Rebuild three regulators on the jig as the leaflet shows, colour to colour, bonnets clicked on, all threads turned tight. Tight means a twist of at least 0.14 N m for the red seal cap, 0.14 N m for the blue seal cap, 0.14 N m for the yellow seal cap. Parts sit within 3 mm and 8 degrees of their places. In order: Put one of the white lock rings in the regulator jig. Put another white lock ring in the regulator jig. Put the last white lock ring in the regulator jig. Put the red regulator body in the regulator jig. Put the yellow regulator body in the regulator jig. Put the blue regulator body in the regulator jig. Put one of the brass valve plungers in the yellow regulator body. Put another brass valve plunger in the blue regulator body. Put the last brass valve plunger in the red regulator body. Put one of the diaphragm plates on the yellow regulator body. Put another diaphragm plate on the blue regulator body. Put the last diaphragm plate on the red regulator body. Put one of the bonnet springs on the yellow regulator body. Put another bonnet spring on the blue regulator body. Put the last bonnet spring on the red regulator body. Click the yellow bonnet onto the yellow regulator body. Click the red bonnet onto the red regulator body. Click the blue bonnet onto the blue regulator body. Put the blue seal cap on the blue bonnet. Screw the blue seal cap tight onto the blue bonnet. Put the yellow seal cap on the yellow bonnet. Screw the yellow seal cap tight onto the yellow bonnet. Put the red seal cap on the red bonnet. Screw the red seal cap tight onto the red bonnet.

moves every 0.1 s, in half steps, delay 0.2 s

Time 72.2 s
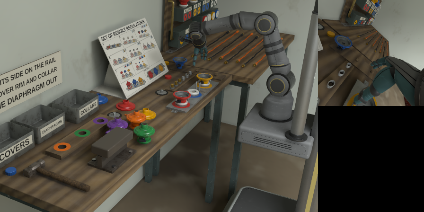C525 R556683778495600508548496588081t513490603i520589604m505590605e618619719

R482500540499456496500
R480500541500458497500
R482500540500458497500
R482500540500458497500
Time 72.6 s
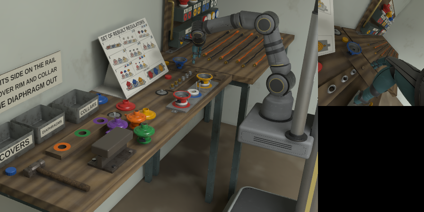C525 R553683785496600506523495597081t513490603i520589604m505590605e619619721

R483500542499456496500
R483500542499456496500e506504523
R483500542498456497500
R482500540499458498500
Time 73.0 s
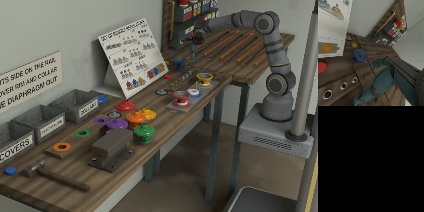C525 R549683792497600505496495600081t513490603i520589604m505590605e619619723

R480500541499458498500
R480500541499458498500
R482500543498456497500
R482502543498456497500
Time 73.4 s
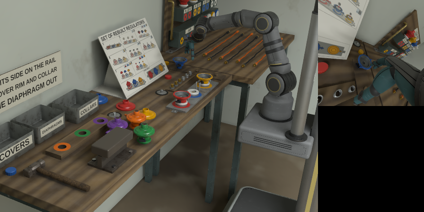C525 R546683799498600503470497595081t513490603i520589604m505590605e619621728

R480502547498456497500
R478504548499458498500
R477504551499456498500
R477506551497456500500
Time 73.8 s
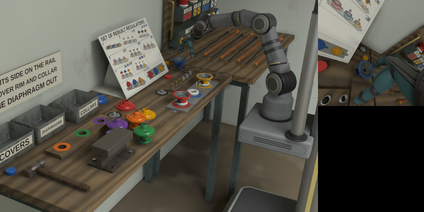C525 R543684807500600501446499584081t513490603i520589604m505590605e619625737

R477510554497456500500
R475514555500460500500
R481520546500470500500
R488520531501482502500
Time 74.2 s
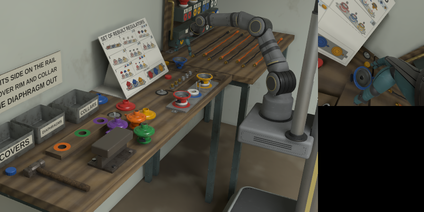C525 R538685816500600499426501567081t513490603i520589604m505590605e618633748

R495514514
R498506504
hold
hold
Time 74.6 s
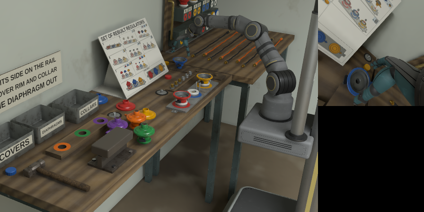C525 R537688820500600500421500561081t513490603i520589604m505590605e616638753

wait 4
R498524497
R495548496
R495562496499500498500
R496552498
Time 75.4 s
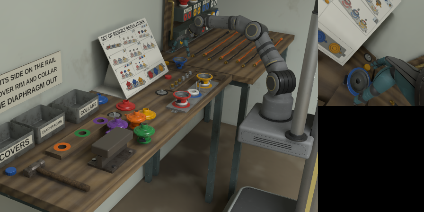C525 R537690820499600500421500561081t513490603i520589604m505590605e616639753

R499534498
hold
R500506500
hold
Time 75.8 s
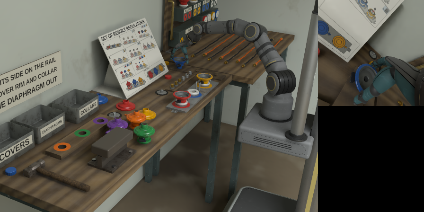C525 R536699820500600499421500561081t513490603i520589604m505590605e616640754

R500500500
hold
hold
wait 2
Rt500507501i500495501m500498500
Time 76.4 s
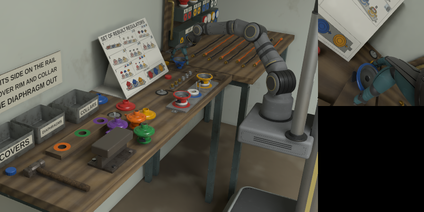C525 R536699820500600500421500561081t513490603i520589604m505590605e616640754

Rt500513501i500488501m500492500
Rt499516501i500485501m500488500
Rt499510501i500493501m500488500
Rt500500501i500502501m500488500
Rt501508501i499494501m500501500
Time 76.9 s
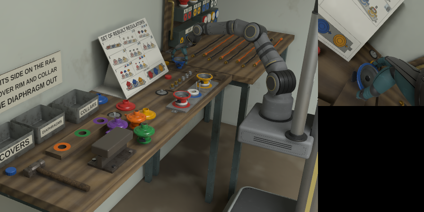C525 R536699820500600499421500561068t512499604i521581605m505579605e616640754

Rt501517501i499489501m501500500
Rt501525499i499485500m500498499
R500498500i499488501m500494500
R500486500
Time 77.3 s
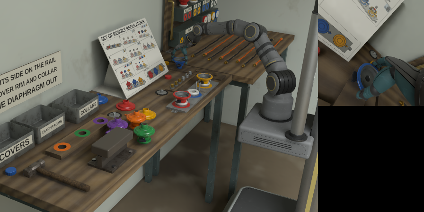C525 R536699819500600499421501561067t513500604i521580605m506578605e616640754

R500470500t501521499i498488501
R500450497t501520500i498487501
R500436493500502500500
R504432468500506500500
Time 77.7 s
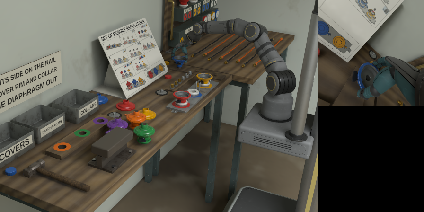C525 R536695819500600499421501561065t512502604i520581605m505577606e616639753

R509436437500508500500
R515452405502510499500
R517466387500510500500
R518478378500512500500
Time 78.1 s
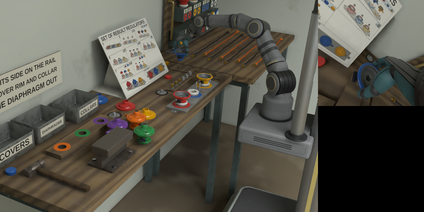C525 R537685810500600500424500564065t512501604i520581605m505577606e619630745

R517480377500512500500
R517480377500512500500
R517480377499514498500
R517480377497514500500
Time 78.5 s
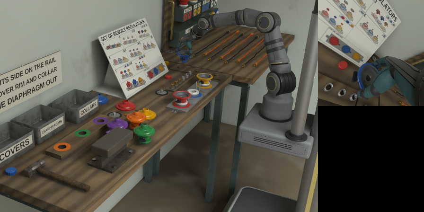C525 R541681789500600501428499570065t512501604i520581605m505577606e624619728

R517480377499514498500
R517478377500514500500
R517480377499514498500
R517486377499512498500
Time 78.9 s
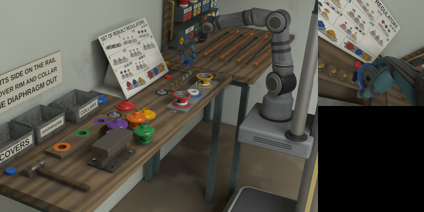C525 R544678767500600500435500576065t512501604i520581605m505577606e631615713

R516494378499512498500e535500435
R515514383500512500500e528502443
R514536393498512501500t503520499i499487501
R510558419497508500500
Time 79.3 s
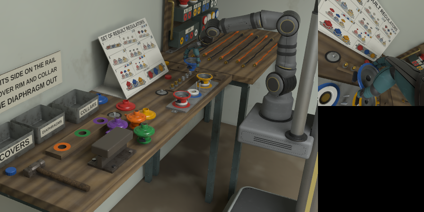C525 R547677745500600501441499581065t512501604i520581605m505577606e637614701

R506566447499506498500
R502558476499504498500
R501542492
R502522499
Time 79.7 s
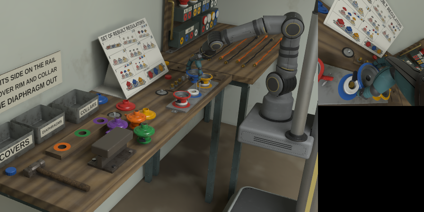C525 R548687733500600500445500583065t514502604i520581605m505577606e638614699

R498510501t500520500
hold
hold
hold
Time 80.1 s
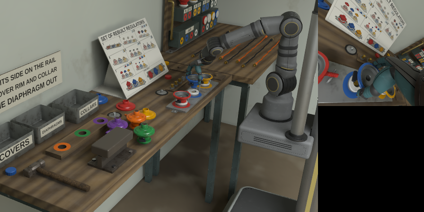C525 R548691733500600500445500584065t513501604i520581605m505577606e636614700

R501498502
hold
R500504500
R499516498498502501500
R499528496497502500500
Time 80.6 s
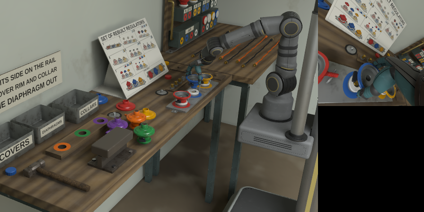C525 R548691733500600500445500584065t513501604i520581605m505577606e637614700

R500532497497502500500
R499528498497502500500
R500522500
R500516500
